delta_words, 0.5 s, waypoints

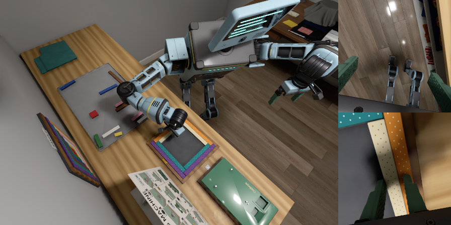R 36 916 449, -13 98 14, -66 -19 72, 28. L 553 652 489, 0 100 0, -98 0 -19, 110. Base. Camera 948, 2 85 53, 100 -3 0

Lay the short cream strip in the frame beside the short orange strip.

R right 5 up 12 near 7 tipnear 4 ccw 1 tipright 4 close 1 L right 0 B500500500
